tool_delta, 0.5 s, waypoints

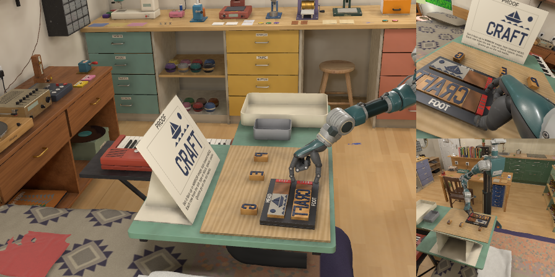R 267 854 1444, -9 93 -35, -96 1 27, 40, tips 15 9 124, 15 83 125, 7 45 63, -10 42 56, -22 42 51. Base. Camera 1762, -3 43 90, 100 6 0

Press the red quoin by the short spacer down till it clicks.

R504497488500500500497t500501500i500499500m500499510r500498508l501498507 B500500500
